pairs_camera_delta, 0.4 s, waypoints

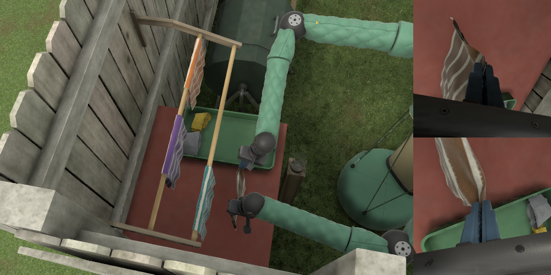R 156 123 1685, -35 49 80, -92 -34 -20, 3. L 110 310 1601, -31 31 90, -93 -29 -22, 3. Base. Camera 1820, -8 -41 -91

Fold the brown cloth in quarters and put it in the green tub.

R: position x=-42 y=+0 z=+37 rotation rx=+2.3 ry=+2.0 rz=-0.6 grip=+3 | L: position x=-42 y=+9 z=+33 rotation rx=-0.1 ry=-0.7 rz=+0.2 grip=-3 | base forward=+0 left=+0 turn_left=+0.0
